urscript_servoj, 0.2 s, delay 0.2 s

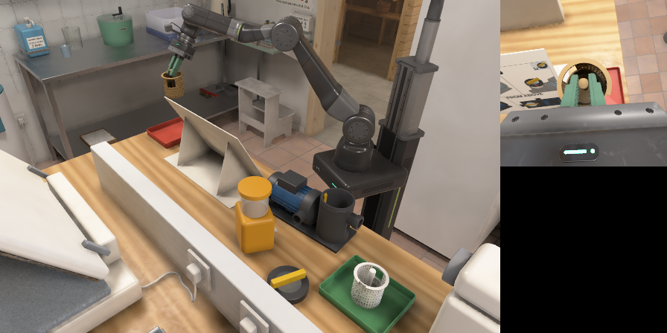R joints 37 50 25 29 84 127, 680 -411 316, 55 18 -82, 31 -95 0, 15. Torso joints 472. Base. Camera 918 1028 854, -30 -76 -57, -93 37 0
servoj([0.6509, 0.8764, 0.4358, 0.5011, 1.4640, 2.2138])
rq_move(221)
set_torso([0.472])
set_base([0.000, 0.000, 0.0000])

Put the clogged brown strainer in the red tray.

servoj([0.6890, 1.0296, 0.4111, 0.5245, 1.3273, 2.1696])
rq_move(254)
